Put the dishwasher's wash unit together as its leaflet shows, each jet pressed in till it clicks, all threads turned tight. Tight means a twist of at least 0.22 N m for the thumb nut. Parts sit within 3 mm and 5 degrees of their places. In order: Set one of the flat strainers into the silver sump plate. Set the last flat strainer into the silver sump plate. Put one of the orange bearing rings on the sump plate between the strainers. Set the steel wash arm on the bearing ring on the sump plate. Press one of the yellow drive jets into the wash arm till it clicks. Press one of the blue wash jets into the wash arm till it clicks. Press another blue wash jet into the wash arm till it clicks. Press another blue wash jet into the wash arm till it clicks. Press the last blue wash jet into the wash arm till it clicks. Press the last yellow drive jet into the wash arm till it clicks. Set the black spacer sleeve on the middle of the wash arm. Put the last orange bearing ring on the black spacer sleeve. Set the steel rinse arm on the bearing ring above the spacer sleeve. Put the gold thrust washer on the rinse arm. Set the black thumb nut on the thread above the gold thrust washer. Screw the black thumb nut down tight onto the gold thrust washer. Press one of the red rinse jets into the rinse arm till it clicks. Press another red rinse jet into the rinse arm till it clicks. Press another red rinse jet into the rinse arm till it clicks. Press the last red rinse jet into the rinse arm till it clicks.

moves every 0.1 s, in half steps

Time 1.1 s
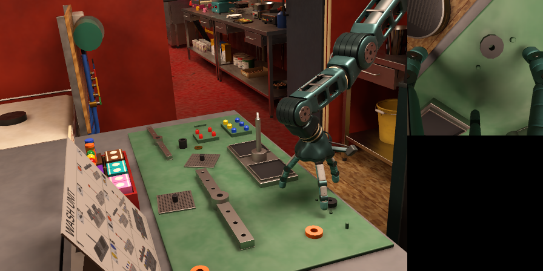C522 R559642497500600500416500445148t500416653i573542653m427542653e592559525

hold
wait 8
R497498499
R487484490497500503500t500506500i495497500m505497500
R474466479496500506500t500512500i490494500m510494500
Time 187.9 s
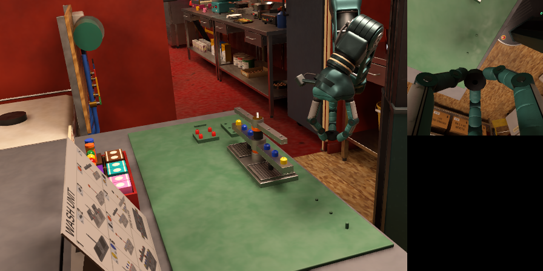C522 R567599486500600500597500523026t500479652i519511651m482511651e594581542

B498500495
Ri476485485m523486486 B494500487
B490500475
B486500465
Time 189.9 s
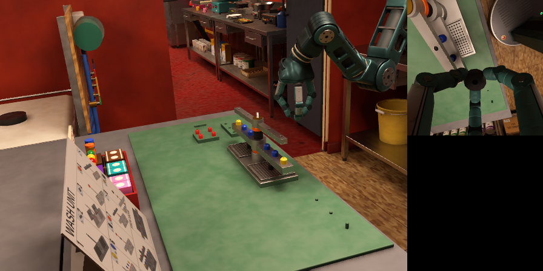C522 R555599529500600501581500442026t500479652i519511651m482511651e614581545

Ri477484485m522485486 B478502449
Ri477484485m522485486 B482502457
R498500501i477484485m522485486 B486501467
Ri477484485m522485486 B491501477
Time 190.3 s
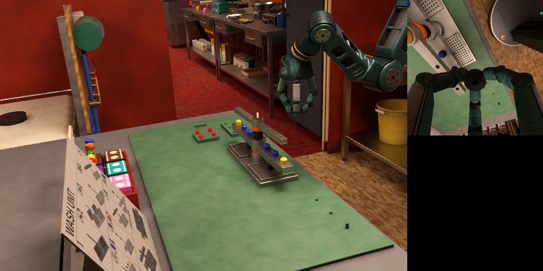C522 R556599535500600501573500432026t500479652i519511651m482511651e618581544

R500500500i477484485m522485486 B495501486
R500500500i477484485m522485486 B499501494
Ri477484485m522485486 B506501498
Ri477484485m522485486 B515501499
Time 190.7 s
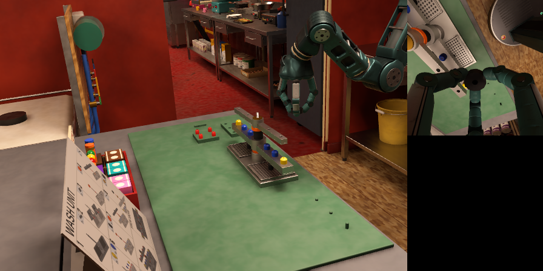C522 R557599536500600501572501430026t500479652i519511651m482511651e618581544

Ri477484485m522485486 B524501497
Ri477484486m522485487 B533501495
Ri477484486m522485487 B541500494
Ri477484486m522484487 B549500494
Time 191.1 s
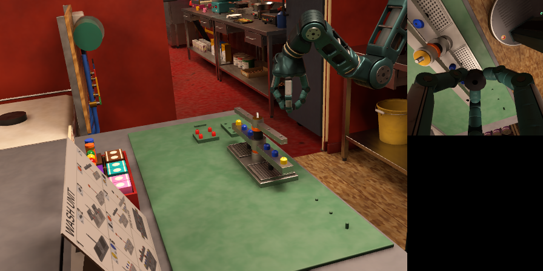C522 R552599547500600501572501430026t500479652i519511651m481511651e614581556

Ri477484485m522484486 B554500495
Ri477484485m522484486 B561500496
Ri477484485m522484486 B565500496
Ri477484485m522484486 B569499496
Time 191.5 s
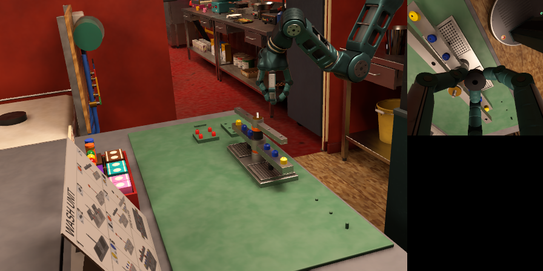C522 R544599571500600501572501430026t500479652i519511651m481511651e605581579

Ri477483486m522484486 B572499496
Ri477483486m522484486 B575499497
Ri477483485m522484486 B575499499
Ri477483485m522484486 B574499499
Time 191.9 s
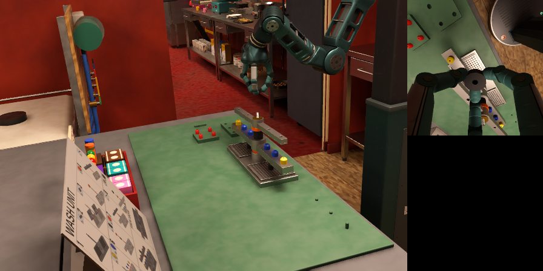C522 R534599600500600501571500430026t500479652i519511652m481511651e595581607

Ri477483485m522484486 B573499500
Ri477483485m522484486 B570499500
Ri478483485m522484486 B565500501
R501500497i478483485m522484486 B561500501
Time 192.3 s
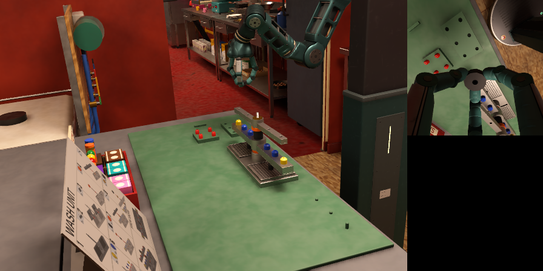C522 R524599628500600500571500430026t500479652i519511652m481511651e586581635

Ri478483485m522484486 B554500501
Ri478483485m522484486 B548499499
Ri478483485m522484486 B541500500
Ri478483485m522484486 B533500501
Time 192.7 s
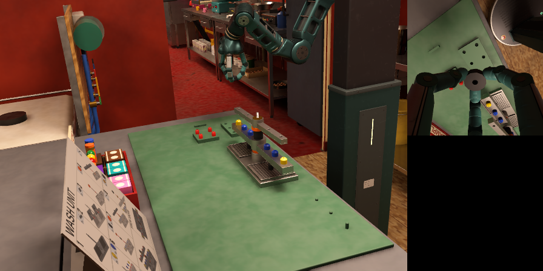C522 R518599648500600500571500430026t500479652i519511652m481511651e579581654

Ri478483485m522484486 B524500502
Ri478483485m522484486 B515500500
Ri478483485m522484486
Ri478483485m522484486 B501500506
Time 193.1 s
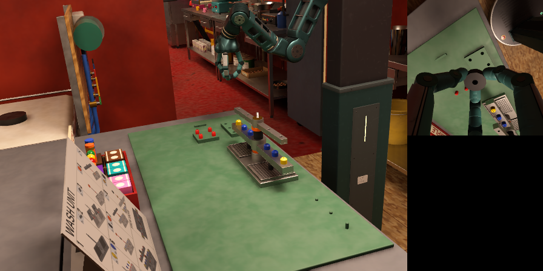C522 R515599655500600500571500430026t500479652i519511652m481511651e577581661

Ri478483485m522484486 B498500516
Ri478483485m522484486 B497500529
Ri478483485m522483486 B495499540
R500500500i478483485m522483486 B494499550
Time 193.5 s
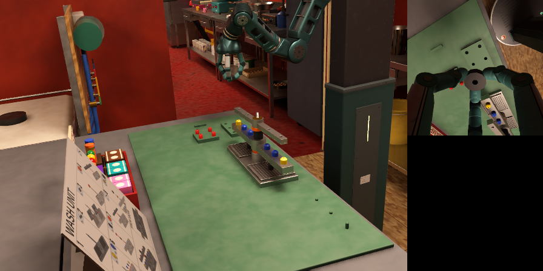C522 R516599646500600501576500435026t500479652i519511652m481511651e577581657

R501500497i478483485m522483486 B493499558
Ri478483485m522483486 B493499566
Ri478483485m522483486 B492499573
Ri478483485m521483486 B491499578
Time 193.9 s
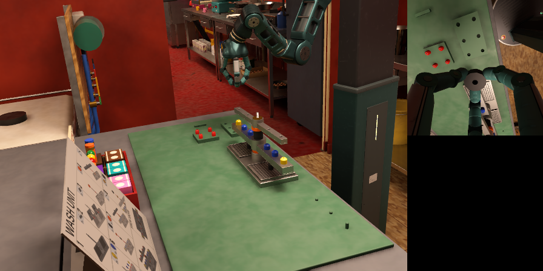C522 R522599623500600501587500450026t500479652i519511652m481511651e580581646

Ri478483485m521483486 B491499581
Ri478483485m521483486 B491499583
Ri478483485m521483486 B491499584
Ri478483485m521483486 B490499582
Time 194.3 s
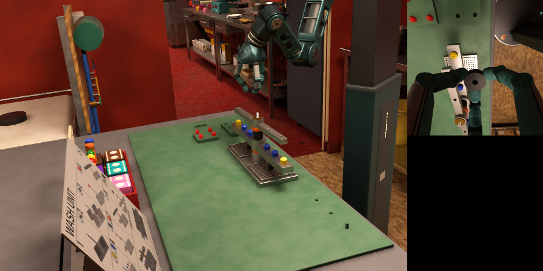C522 R534599597500600501596500472026t500479652i519511651m481511651e585581633

Ri478483485m521483486 B491499579
Ri478483485m521483486 B492499573
Ri478482485m521483486 B493499568
Ri478482485m521483486 B493499561
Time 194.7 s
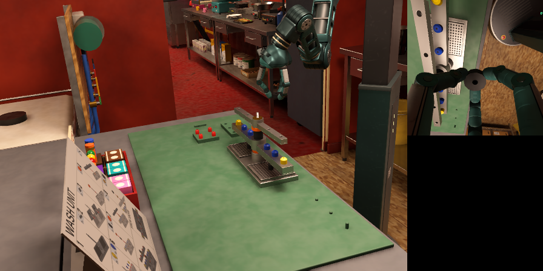C522 R551599576500600501600500493026t500479652i519511652m481511651e593581622

Ri478482485m521483486 B494499552
Rt500522488i478482485m521483486 B495499541
Ri478482485m521483486 B497499531
Rt500521489i478482486m521483487 B498499520
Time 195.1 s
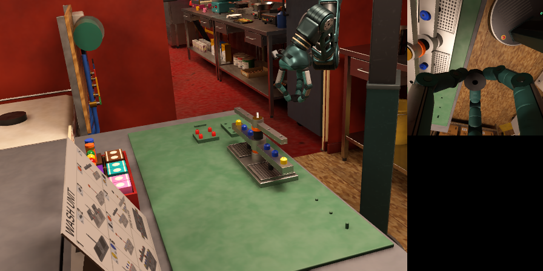C522 R563599566499600501600501506026t500479652i519511652m481511651e599581617

Ri478482485m521483486
R496500502i478482485m521483486
Ri478482485m521483486
Ri478482486m521483487
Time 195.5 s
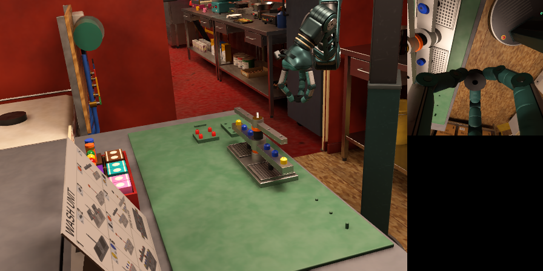C522 R564599565500600501600500507026t500479652i519511652m481511651e599581616

Ri478482486m521483487
Ri478482486m521483487
Ri478482485m521483486
Ri478482485m521483486
Ri478482486m521483487
Ri478482486m521483487
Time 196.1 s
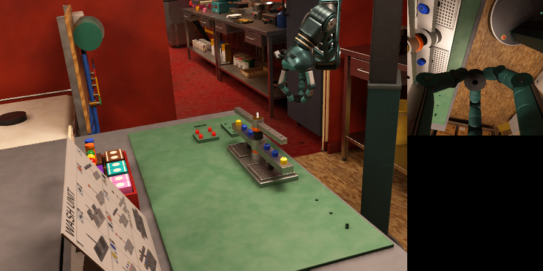C522 R564599565500600500600500507026t500479652i519511652m481511652e599581616

Ri478482486m521483487
Ri478482486m521483487 B498500495
Ri478482485m521483486 B492500481
Ri478482485m521483486 B485501461
R503500501i478482486m521483487 B479501444
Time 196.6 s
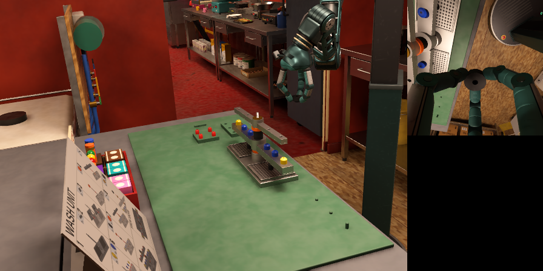C522 R562599567500600500600500503026t500479652i519511652m481511651e601581616

R504498500i478482486m521483487 B477501437
Ri478482486m521483487 B479501442
Ri478482486m521483487 B485501455
Ri478482485m521483486 B493501476
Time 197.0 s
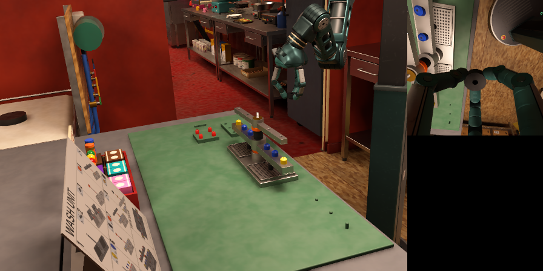C522 R560599574499600501599501488026t500479652i519511652m481511652e603581618

Ri478482485m521483486
R494502502i479482486m521483487
Ri479482486m521483487
R504500498i479482486m521483487
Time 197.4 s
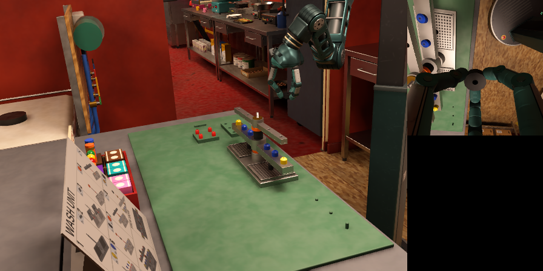C522 R558599576500600500599500487026t500479652i519511652m481511652e603581618

Ri479482486m521483487
Ri479482486m521483487
Ri479482486m521483487
Ri479482486m521483487
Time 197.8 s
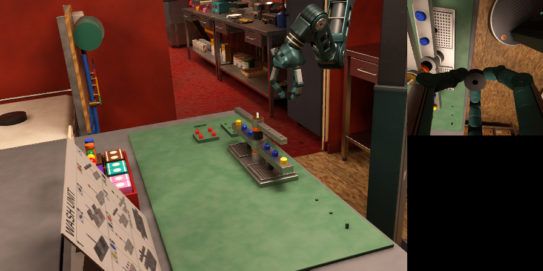C522 R559599575500600501599500487026t500479652i519511652m481511652e604581618

Ri479482486m521483487
Ri479482486m521483487
R497498497500496500500i479482486m521483487
R487498490500490500500i479482486m521483486
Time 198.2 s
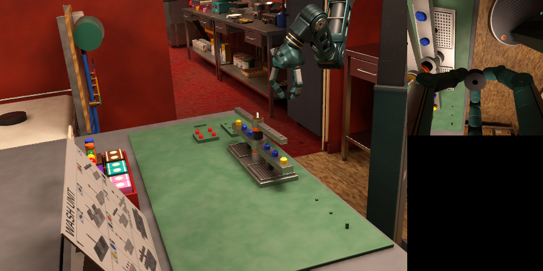C522 R559599575500600501599500488026t500479652i519511652m481511652e603581618

R473498483500482500500i479482486m521483486
R464498476500474500500i479482486m521483487
R455496471499470503500i479482486m521483487
R454496468499468503500i479482486m521483487
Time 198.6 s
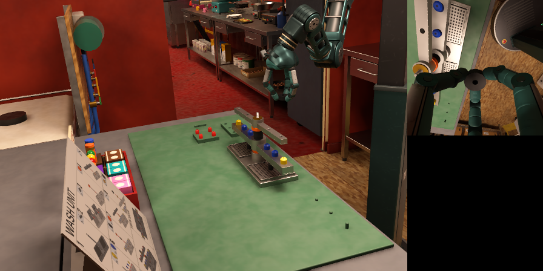C522 R552599570499600501600500504026t500479652i519511652m481511652e600579616

R454496468499466503500i479482486m521483486
R454496468498464501500i479482486m521483486
R454498469498466501500i479482486m521483487
R453500470498466501500i479482486m521483487
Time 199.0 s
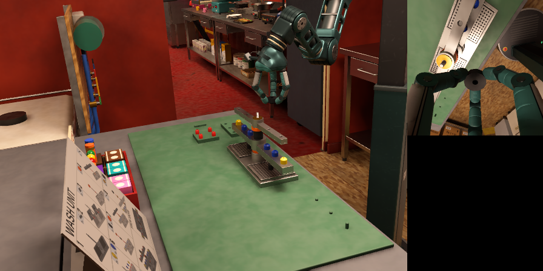C522 R542598564499600500596501529026t500479652i519511652m481511652e594575613

R454502469499466503500i479482486m521483486
R454502469499468503500i479482486m521483486
R463506474499472503500i479482486m521483486
R473510481498478501500i479482486m521483487
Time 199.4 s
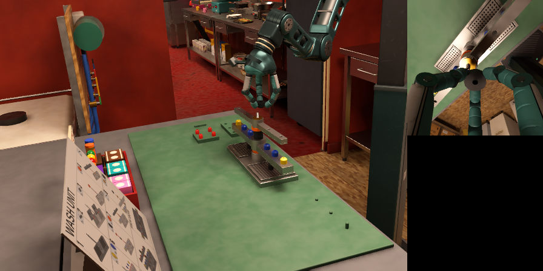C522 R533599558498600500587502550026t500479652i519511652m481511652e588571611

R485510489498486501500i479482486m521483487
Ri479482486m521483486
R500502500i479482486m521483486
Ri479482486m520483486
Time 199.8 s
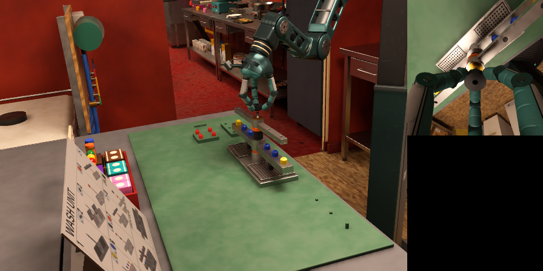C522 R531601556498600499583502555026t500479652i519511652m481511652e587570611

R500500500i479482486m520483487
R500502500i479482486m520483487
R498506501502498499500i479482486m520483487
R498510501503498497500i479482486m520483487
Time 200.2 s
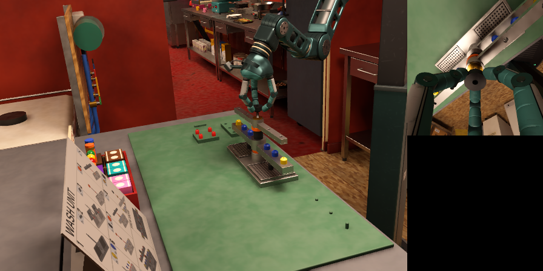C522 R531602556498600500583502556026t500479652i519511652m481511652e587570611

R498510501i479482486m520483487
R500510500i479482486m520483487
Ri479482486m520483487
Ri479482486m520483487
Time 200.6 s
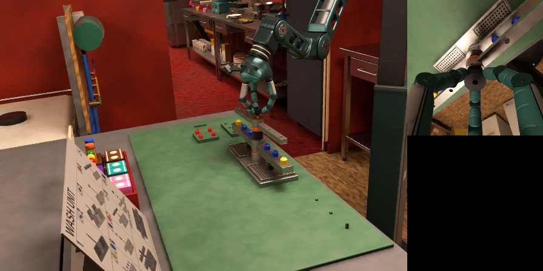C522 R531603556499600500583501556026t500479652i519511652m481511652e587570611

Ri479482486m520483487
Ri479482486m520483487
R501504502i479482486m520483487
R501512502i479482486m520482487
R501514502i479482486m520482487
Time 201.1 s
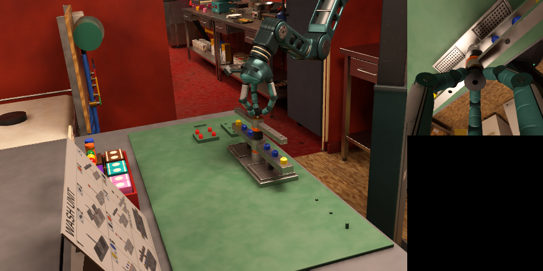C522 R531605556499600500583501556026t500479652i519511652m481511652e587571612

Ri479482486m520482487
R501502502i479482486m520482487
R501502502i479482486m520482487
Ri479482486m520482487
R501502502500508500500t500511495i489490494m511491494
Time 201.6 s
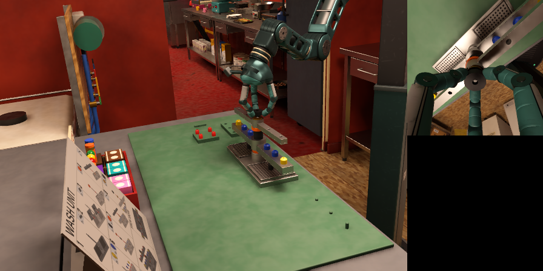C522 R531605556499600500583501555026t500479652i519511652m481511652e587571612

R501502502499524498500t500501500i499500500m501500500
R501502502499548498500t500501500
R501502502501576497500t500501500
R501502502502600499500
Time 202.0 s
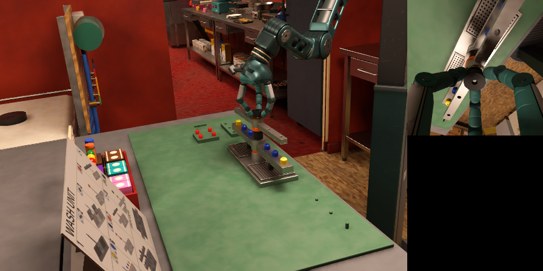C522 R531605556500600500598500518029t500477653i520511652m480512652e588569609

R500502500502614499500
R500500500500616500500t500503499
R500500500500616500500
R500498500501616502500t500504498m503498499
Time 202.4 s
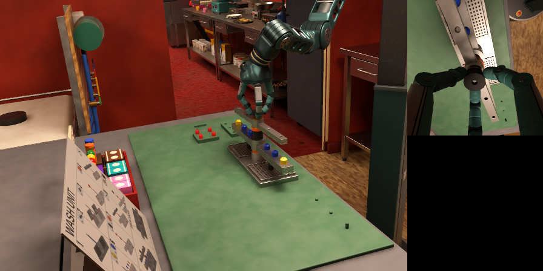C522 R531605556500600499580499440029t500477653i520511652m480512652e585559600

R500498500503610501500i498499499
R500498500500592500500t500498498i503502499m498501499
R499498503500564500500t500493499i507504500m494503499
Rt500492499i509505500m493504499
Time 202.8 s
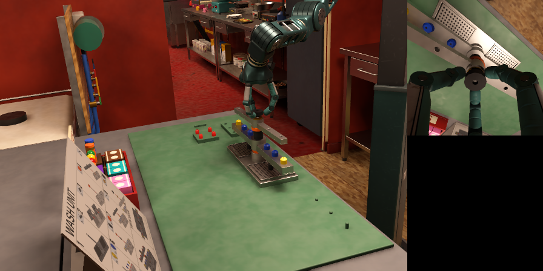C522 R531605556500600500535500406038t500473651i524514652m477513651e578543592

R501498502500494500500t500494501i505503501m494503501
R502500499500458500500m497502501
R502500499500424500500
R502500499500400500500
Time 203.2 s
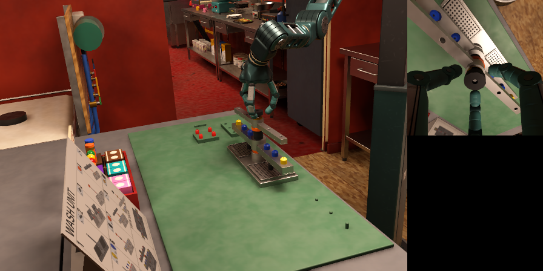C522 R531605556500600500566500424046t500469652i527516652m473516652e581550595

R501500502500388500500
R501500502500384500500
R500500504500382500500
R499500503500384500500t500504500i496497500m504498500
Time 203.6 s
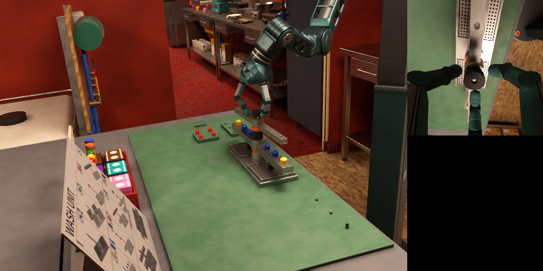C522 R531605556500600500600500497046t500469652i527516652m473516652e587565604

R499500503501390502500
R500500500501408502500t500504500i496497500m504498500
R500500500500436500500t500504500i496497500m504498500
R498500501t500504500i496498500m504498500
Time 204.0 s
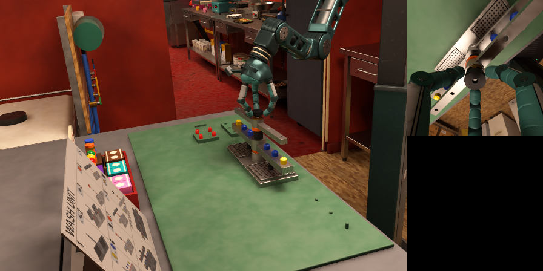C522 R531605556500600500586500551034t500474652i522513653m478513652e587570611

R499502503500506500500t500499500i499499500m501500500
R501502502500544500500t500507498i489494496m510494496
R502500499500576500500t500516493i479488488m521488489
R502500499500600500500t500525488i471483480m530483480
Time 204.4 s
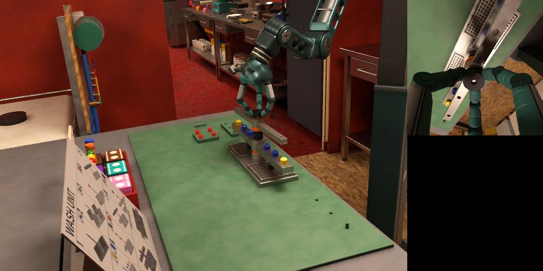C522 R531605556500600500598500517027t500477651i517510651m481511651e588569609

R499498498500612500500t500519491i478488486m523487486
R499498498500616500500t500514494i484491491m517490491
R497498499500618500500t500516493i483490490m519489490
R498498501500614500500t500517492i481489489m520488489
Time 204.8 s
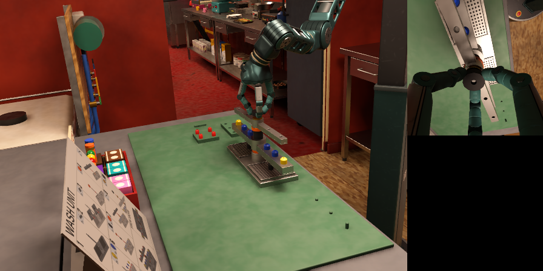C522 R531605556500600500580499440026t500477651i517510651m481511651e585559599

R498498501501610502500
R498498501501592502500t500509496i490494495m511494495
R499498503500566500500t500500501i500500501m501500500
Rt500499500i501500500m499500500
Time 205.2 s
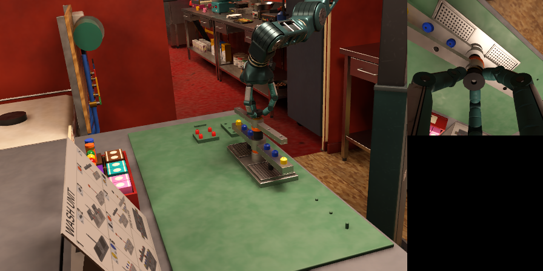C522 R531605556499600500535500406029t500476652i518511652m480512652e578543592

R499498503499494498500t500498500i501501500m499501500
R499500503499456498500t500498499i501501499m499501499
R500502500500422500500t500497500i501501499m499501499
R503502501500400500500t500495500i506503499m495503500
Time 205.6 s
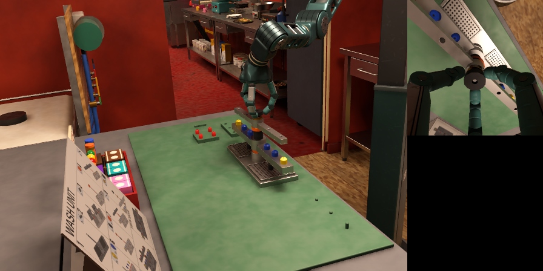C522 R531605556500600500566500425034t500473652i521512651m478513651e581550595

R501500502500388500500t500496501i507504500
R501500502500384500500m496502501
R499500503500382500500t500498500i503502501
R499500503500386500500t500505500i498499501m503498501
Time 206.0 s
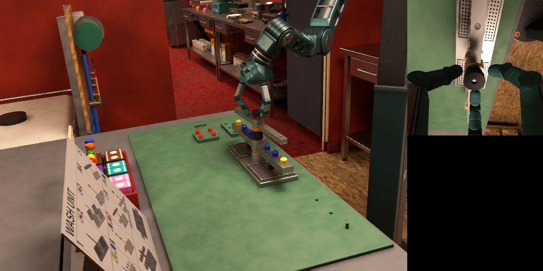C522 R531605556500600500600500497045t500469652i527516652m474515652e587565604

R499500503498392501500t500505500i493496501
R500500500498408501500i496498500m504497500
R500500500500434500500t500504500i496497500m504497500
R500500500500462500500t500504499i495497498m506497498
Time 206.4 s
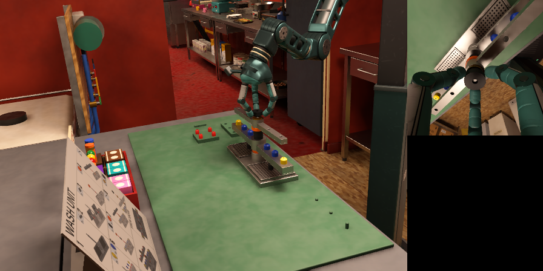C522 R531605556500600500585500552033t500476652i522513652m479512653e587570611

Rt500513495i483490492m517490492
Rt500502499i497498499m504498498
Rt500508497i490494496m510494496
Rt500514494i483490491m517490491
R500500500500508500500t500511496i487493494m513493494
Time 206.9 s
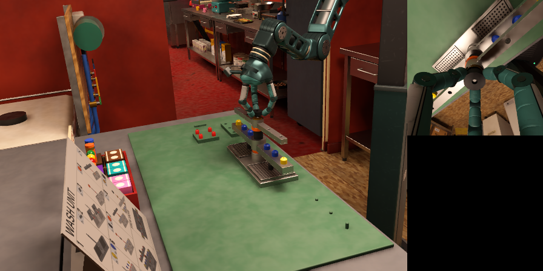C522 R531605556500600500584500555027t500478652i519511651m482510651e587571612

R500500500500522500500t500510496i489493495m511493495
R500500500500548500500t500509496i490494495m510494495
R500500500500576500500t500509497i491494496
R500500500500600500500t500508497i491494496m509494496
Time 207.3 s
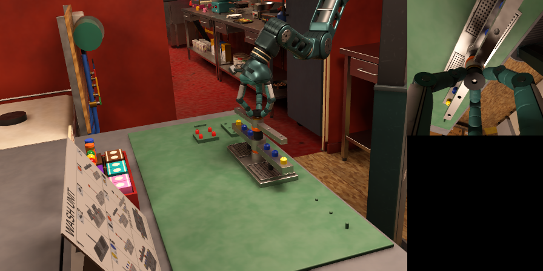C522 R531605556500600499598500518027t500477652i519511651m482511652e588569609

R500500500502612499500i492494496
R500500500502616499500t500509496i490494495m510493495
R500500500500618500500t500510496i489493495m511493494
R500500500501616502500t500511496i488492495m512492494
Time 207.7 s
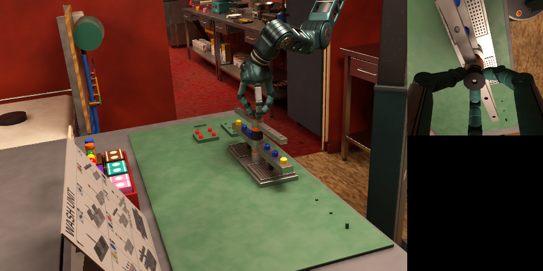C522 R531605556500600499580499440027t500478652i519511651m482511652e585559599

R498500501500608500500i489492495m512492494
R498500501500592500500t500505498i494496497m506496497
R499500503500566500500t500500499i500500499m500500501
Rt500499500i501500500m499501500
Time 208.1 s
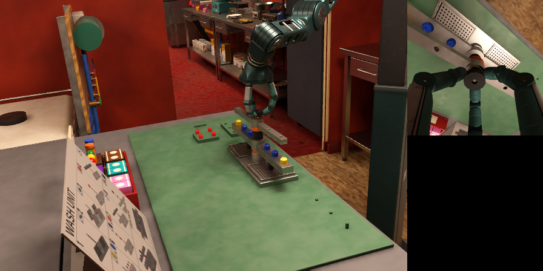C522 R531605556500600500535500406029t500477652i520512652m481511652e578542592

R501500502500494500500t500498500i501501500m499501500
R501500502500456500500t500498500i501501500m499501499
R501500502500422500500t500497500i502501500m498501500
R501500502500400500500t500495500i505503500m494503500
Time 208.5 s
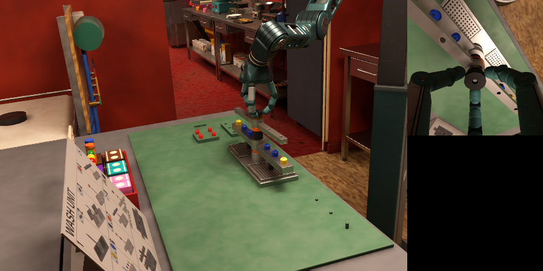C522 R531605556500600500566500425034t500474652i522513652m479512652e581550595

R501500502500390500500t500495500
R501500502500384500500m495503500
R501500502500382500500
R501500502501386502500t500504501i497498501m503498501
